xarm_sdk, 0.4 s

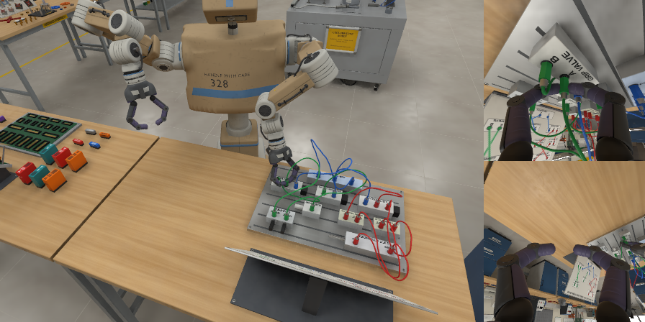R 405 -264 314, 26 15 -95, -48 88 1, 26, tips 0 -21 130, 0 21 130. L 435 181 56, 42 23 -88, -52 86 -3, 8, tips 0 12 129, 0 -12 130. Base. Camera 1181 42 871, -73 -2 -68, 1 100 -4
right.set_servo_cartesian([404.5, -263.7, 313.5, 179.5, 17.4, -151.6])
right.set_gripper_position(172)
right.move_thumb(0.0, -21.3, 129.7)
right.move_index(0.0, 20.9, 130.2)
left.set_servo_cartesian([434.6, 181.4, 56.2, -178.3, 28.6, -148.2])
left.set_gripper_position(51)
left.move_thumb(0.0, 12.2, 129.3)
left.move_index(0.0, -12.0, 129.8)
base.move(0.0, 0.0, 0.0)

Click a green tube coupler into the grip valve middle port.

right.set_servo_cartesian([404.7, -263.5, 313.5, 179.5, 17.4, -151.6])
right.set_gripper_position(173)
right.move_thumb(0.0, -21.3, 129.6)
right.move_index(0.0, 21.0, 130.1)
left.set_servo_cartesian([435.0, 181.5, 41.5, -178.3, 28.5, -148.2])
left.set_gripper_position(0)
left.move_thumb(0.0, -3.9, 118.6)
left.move_index(0.0, 12.3, 113.0)
base.move(0.0, -0.1, 0.0)
